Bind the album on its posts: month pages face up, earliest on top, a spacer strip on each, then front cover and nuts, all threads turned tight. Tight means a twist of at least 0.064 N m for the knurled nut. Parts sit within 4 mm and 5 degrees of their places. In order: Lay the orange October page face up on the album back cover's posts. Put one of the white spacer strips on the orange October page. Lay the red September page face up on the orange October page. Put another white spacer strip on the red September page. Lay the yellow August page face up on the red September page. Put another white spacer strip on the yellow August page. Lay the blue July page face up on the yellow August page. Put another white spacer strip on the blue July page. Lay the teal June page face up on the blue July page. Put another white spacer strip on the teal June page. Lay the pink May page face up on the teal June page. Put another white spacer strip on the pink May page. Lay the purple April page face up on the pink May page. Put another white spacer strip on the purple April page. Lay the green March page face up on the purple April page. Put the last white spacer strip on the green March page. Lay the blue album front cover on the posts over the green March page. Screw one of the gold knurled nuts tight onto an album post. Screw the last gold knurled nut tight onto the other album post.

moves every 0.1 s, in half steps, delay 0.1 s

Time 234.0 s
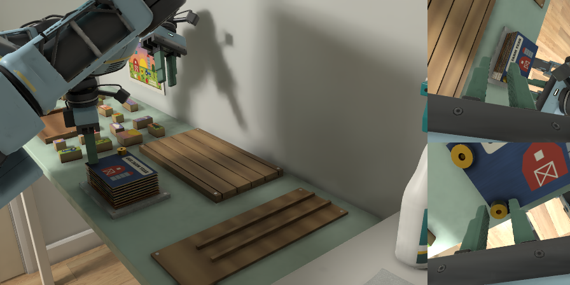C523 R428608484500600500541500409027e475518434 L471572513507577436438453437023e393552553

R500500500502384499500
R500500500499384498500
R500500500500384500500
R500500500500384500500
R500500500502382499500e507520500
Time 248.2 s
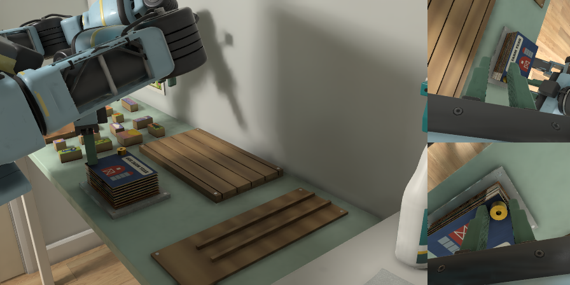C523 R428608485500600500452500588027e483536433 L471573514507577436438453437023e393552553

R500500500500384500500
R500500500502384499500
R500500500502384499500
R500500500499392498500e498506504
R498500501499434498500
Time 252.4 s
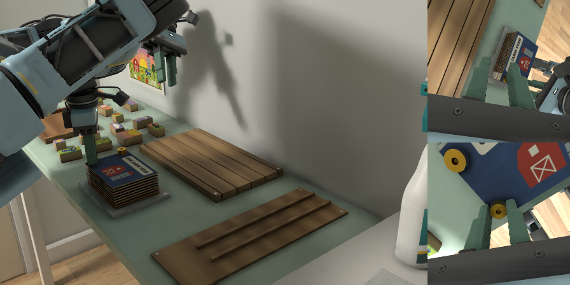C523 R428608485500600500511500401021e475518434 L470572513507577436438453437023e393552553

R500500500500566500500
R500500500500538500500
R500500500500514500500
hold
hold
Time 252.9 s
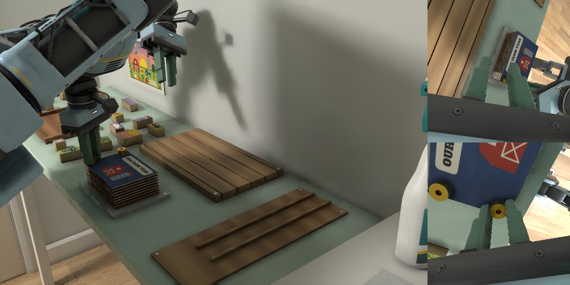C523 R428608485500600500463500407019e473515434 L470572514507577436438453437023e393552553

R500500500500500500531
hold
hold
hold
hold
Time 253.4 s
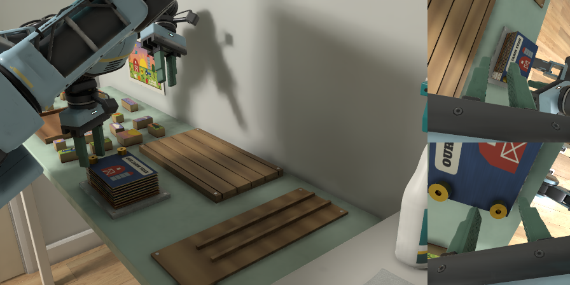C523 R428608485500600500463500407050e473515435 L470572513507577436438453437023e393552553

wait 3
R500496500
R500494500
R502488499500494500500
R502480499500484500500
R499470498500476500500
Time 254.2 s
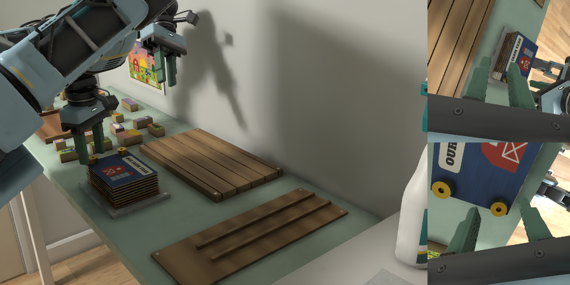C523 R428606485500600500466500406050e473514434 L470572514507577436438453437023e393552553

R499462498500474500500
R506458494500472500500
R514454485499468498500
R525458471499468498500
R534466459500468500500
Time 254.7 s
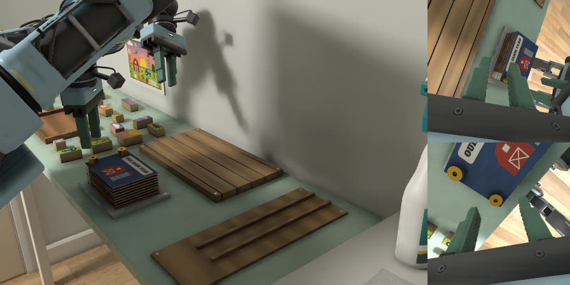C523 R430595482500600500493500400050e476511429 L470572514507577436438453437023e393552553

R540472450500466500500
R544474448500466500500
R544472448500466500500
R544472448500468500500
R544474448499468498500
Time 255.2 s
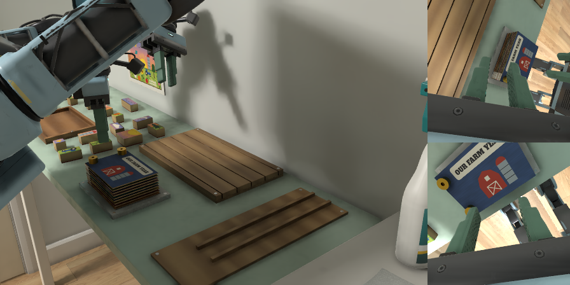C523 R442587468500600501525501403050e486509412 L471572513507577436438453437023e393552553

R544474448497468499500
R542472449498468501500
R540474450500470500500e526518431
R538476454499472498500e526526438
R531480463499474498500
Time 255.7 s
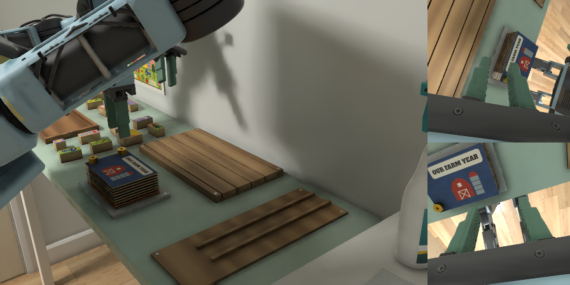C523 R453580454500600501552501415050e494512392 L470572513507577436438453437023e393552553

R523486472500480500500
R516492484
R508496490
hold
hold
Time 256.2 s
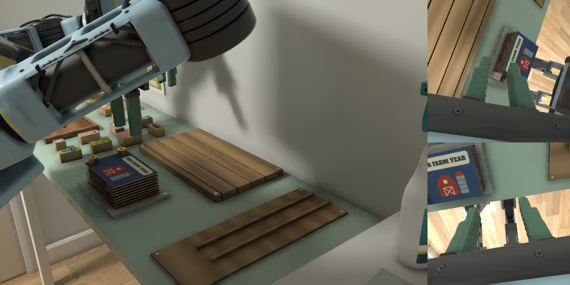C523 R458577448500600501562501421050e497515382 L471572513507577436438453437023e393552553

hold
hold
hold
hold
hold
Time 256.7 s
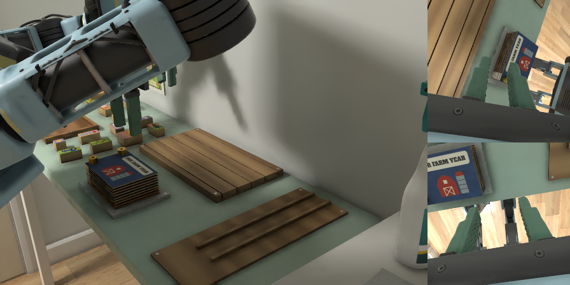C523 R458577449500600500561500421050e497515382 L470572513507577436438453437023e393552553

hold
hold
hold
hold
hold
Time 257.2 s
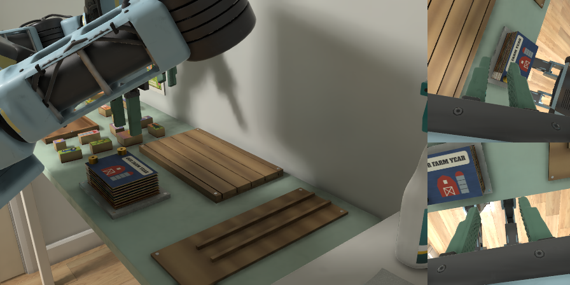C523 R458577449500600500561500421050e497515382 L470572513507577436438453437023e393552553

done
